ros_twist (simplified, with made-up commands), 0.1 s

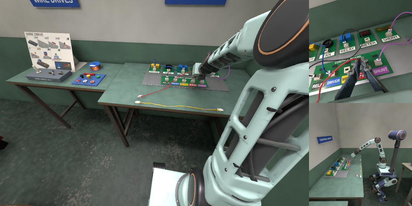R 669 -33 894, 73 0 -68, 2 -100 2, 6. Base. Camera -1 147 1287, 68 11 -73, 16 -99 0

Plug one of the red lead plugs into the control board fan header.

twist: {linear: {x: 0.000, y: 0.000, z: 0.000}, angular: {x: 0.00, y: 0.00, z: 0.00}}
gripper: {position: 0.028}
cmd_vel: {linear: {x: 0.000, y: 0.000}, angular: {z: 0.00}}
